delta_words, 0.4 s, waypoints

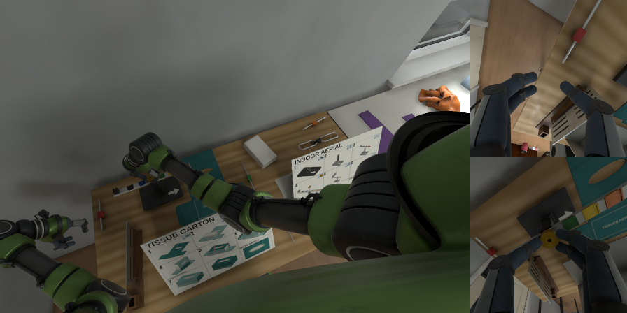R -336 774 352, 1 100 0, 100 -1 -3, 21, tips 0 -19 145, 12 19 146, -12 18 146. L -571 817 142, 0 100 0, 72 0 69, 36, tips 0 27 145, 12 -26 146, -12 -26 146. Base. Camera 1708, 0 87 50, 100 0 0

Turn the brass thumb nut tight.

R left 1 up 2 near 1 cw 1 open 5t500497500i500504500m500503500 L right 0 open 1t500500499i500500500m500500500 B500500500
